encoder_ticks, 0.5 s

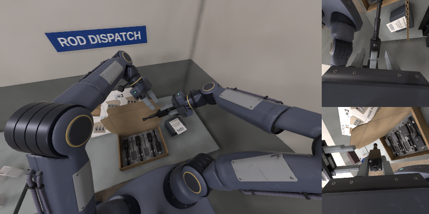R joints -11 -16 -23 125 31 56 9, 346 -184 1177, 39 70 -60, -47 -41 -79, 30. L joints -50 46 -26 61 38 98 89, 385 -142 1212, -46 -41 -79, 80 -57 -17, 50. Torso joints 576. Base. Head -23 48. Camera 44 -33 1587, 61 -26 -75, -39 -92 0
1927,1861,1785,3467,2404,2682,2155,30,1476,2573,1752,2747,2475,3161,3055,50,576,0,0,2048,1784,2596

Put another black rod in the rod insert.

1927,1861,1783,3467,2406,2682,2152,0,1441,2578,1746,2837,2493,3079,3013,50,576,0,0,2048,1784,2596
